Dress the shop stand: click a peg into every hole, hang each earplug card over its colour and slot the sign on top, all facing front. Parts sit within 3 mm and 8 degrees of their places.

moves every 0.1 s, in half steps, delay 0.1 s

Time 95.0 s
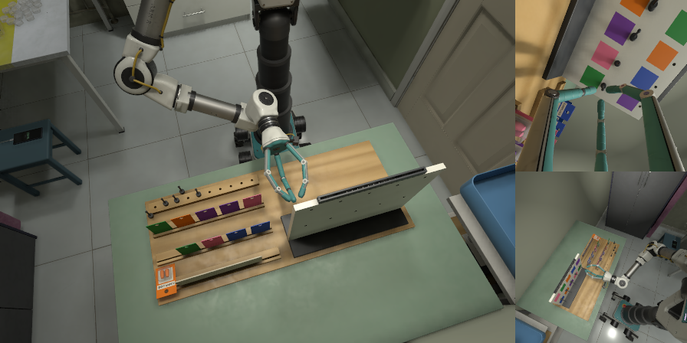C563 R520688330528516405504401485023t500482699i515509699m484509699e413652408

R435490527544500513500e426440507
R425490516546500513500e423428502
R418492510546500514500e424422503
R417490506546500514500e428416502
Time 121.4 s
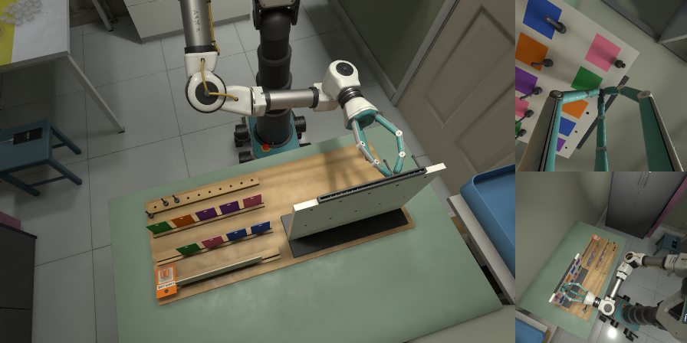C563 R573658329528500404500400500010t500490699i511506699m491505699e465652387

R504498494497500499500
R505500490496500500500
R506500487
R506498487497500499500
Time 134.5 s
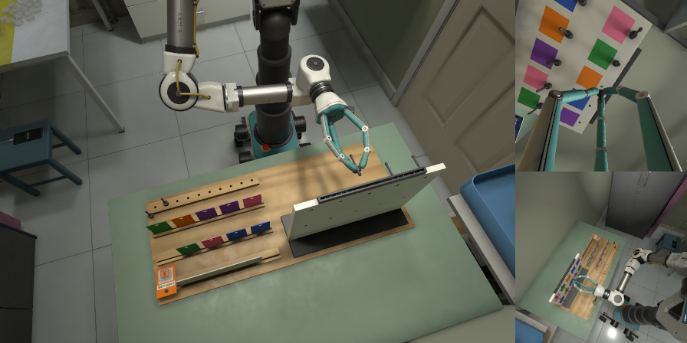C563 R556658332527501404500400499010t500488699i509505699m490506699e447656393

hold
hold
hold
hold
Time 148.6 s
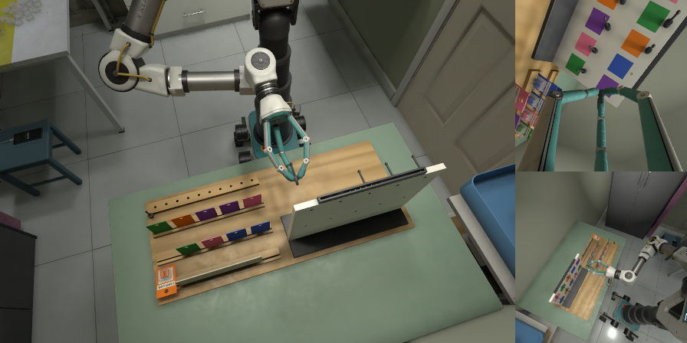C563 R525663332528522407508402479010t500489699i510506699m490505699e417650402

R590468500466502490500e582540486
R566480488473500491500e559522486
R546488474477500492500e540508487
R526496467e520498486
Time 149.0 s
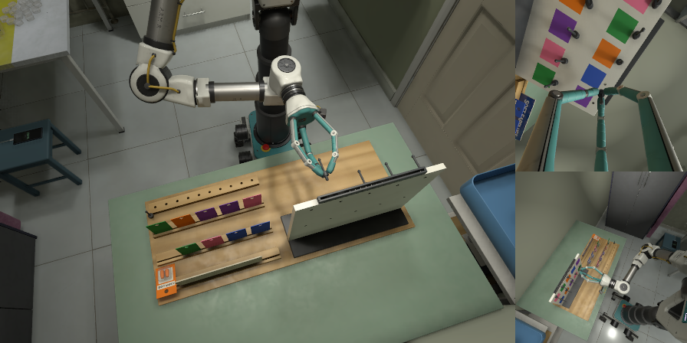C563 R538658330527504404501400497010t500489699i510506699m490505699e429655399

R516496468492500497500
R507496478
hold
hold
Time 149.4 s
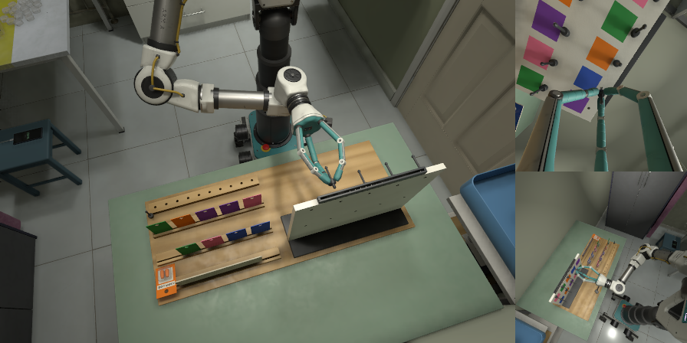C563 R540658325527500404500400500010t500489699i510506699m490505699e431655398

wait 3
Rt500509497i487492495
hold
hold
R505498496
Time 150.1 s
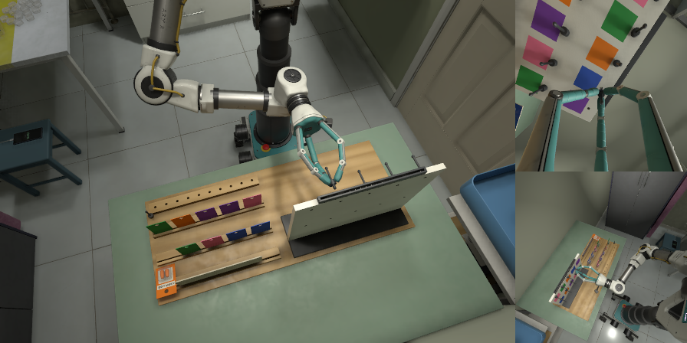C563 R540658325528500404500400500010t500489699i510506699m490505699e431655398

R506498489
R508498486
R508498486
R506498489
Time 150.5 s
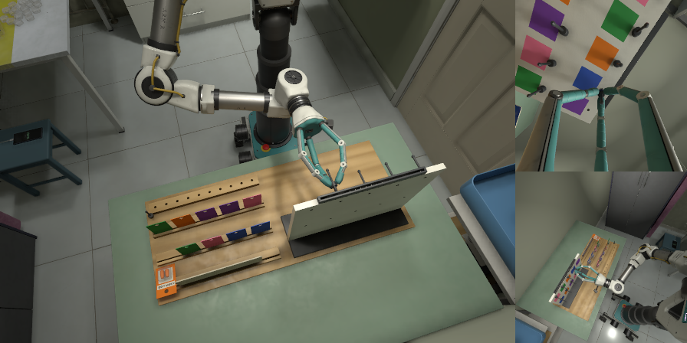C563 R541658323528500404500400500010t500489699i510506699m490505699e432655397

R505498490
R505498492
R505498492
R506496493
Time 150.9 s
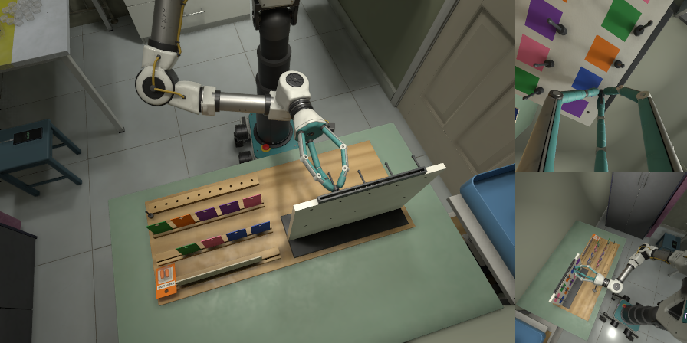C563 R541658321527500404500400500010t500489699i510506699m490505699e433654397

R504496494
hold
hold
R502498499
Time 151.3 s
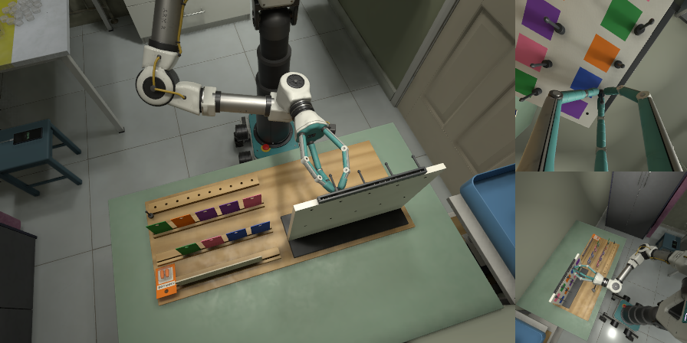C563 R541658320528500404500400500010t500489699i510506699m490505699e433654396

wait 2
R502500495498498501500
R503500490496496500500
R503500486
R506500487
R506498489
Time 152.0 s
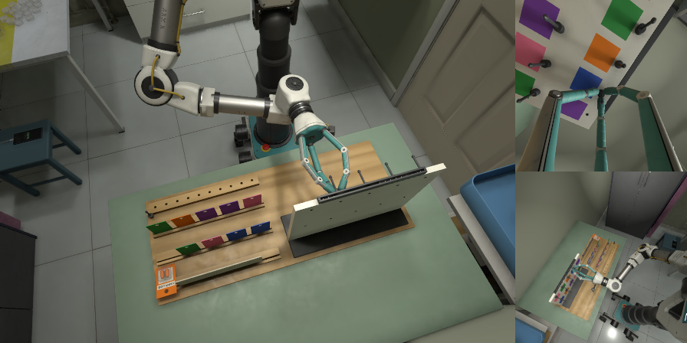C563 R542658319529498404499400502010t500489699i510506699m490505699e432654396

R505498492
hold
R504498499
R503498501e494492496
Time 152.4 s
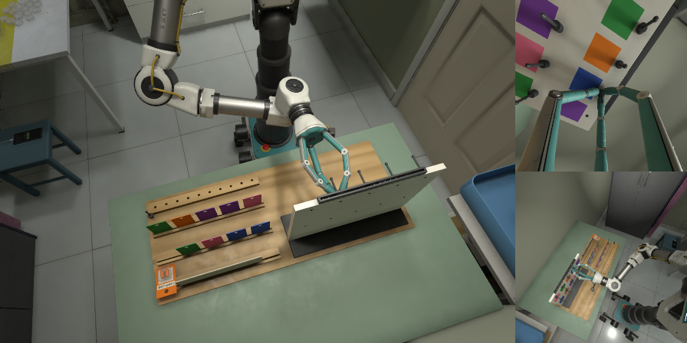C563 R542658318529498404499400502010t500489699i510506699m490505699e432654396

R501498504e494494496
hold
Rt500508498m514494495
hold
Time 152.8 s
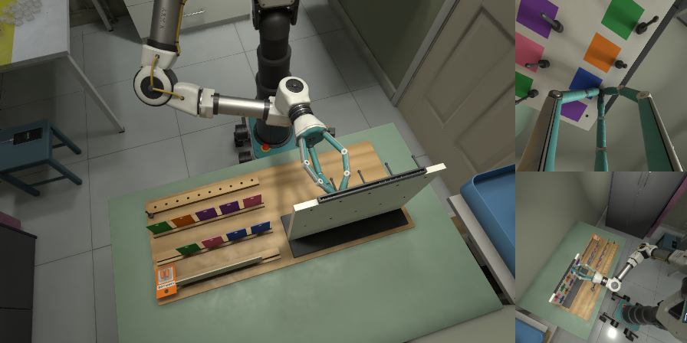C563 R542658318529498404499400502010t500489699i510506699m490505699e432653395

hold
Rt500504499i493496498m507497498
Rt500500499i499500500m500499500
Rt500499500i501500500m499500500
Rt500499500i501501500m499501500
Rt500498500i502501500m499501500
Rt500497500i502501500m498501500
Rt500497500i503501500m497502500
Rt500498500i502501500m497502500
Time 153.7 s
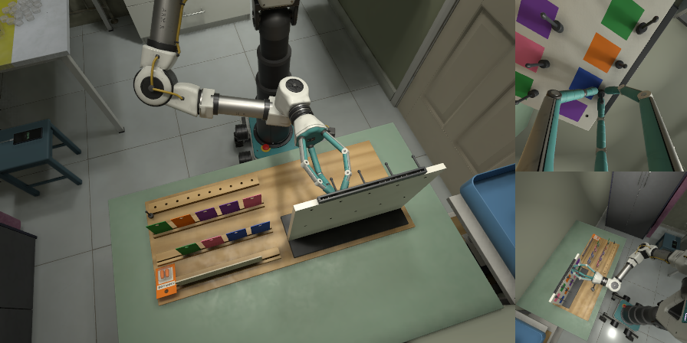C563 R542658318529498404499400502017t500485699i513508700m487507699e432653395

Rt500498500i502501500
Rm499501500
Rm499501500
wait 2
R500498511
R496498523t500499500
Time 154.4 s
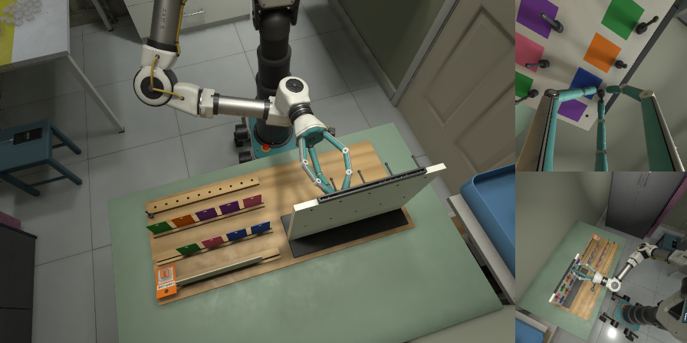C563 R542658318529498404499400502023t500482699i516509700m484509699e432653395

R491498544
R486498559503500501500
R482498565507500502500e474504521
R477498558512500504500
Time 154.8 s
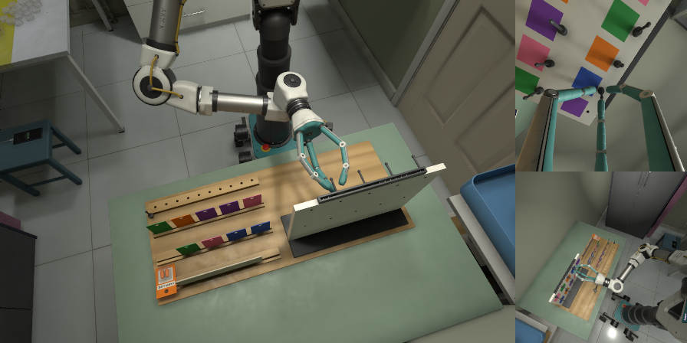C563 R540658325529499404500400501024t500481699i516509700m484509699e429655399

R464502540517500506500
R448506522522500507500
R423512506527500509500e420464516
R405516498534500510500e406448517
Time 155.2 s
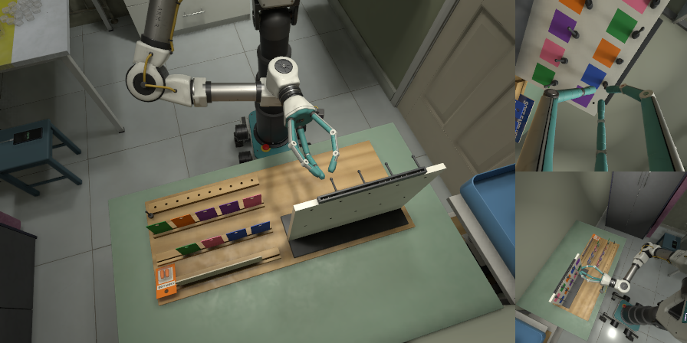C563 R533659331529510405503401490024t500481699i516509700m484509699e421652401

R388520494539502513500e391430518
R379522491543502511500e385418525
R372522491544502513500e384404527
R370524492546500513500e386394533
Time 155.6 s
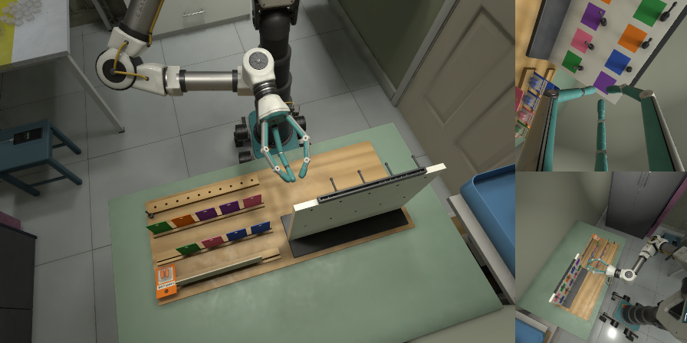C563 R514665330527533410509406468024t500481699i516509700m484509699e403640405

R370524490546500513500e394388536
R372524489546500513500e404386541
R372524489546502514500e417386540
R372524489546502514500e428390542
